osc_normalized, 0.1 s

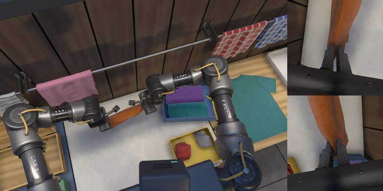R 506 -106 227, 23 14 -96, 97 7 24, 9. L 491 99 228, 24 -11 -96, -97 -7 -24, 8. Camera 109 27 1284, 39 -13 -91, -31 -95 0

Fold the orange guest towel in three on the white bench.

[-0.001, -0.005, 0.000, 0.000, 0.000, -0.003, 0.89, 0.003, -0.006, -0.002, 0.000, 0.000, -0.003, 0.91]
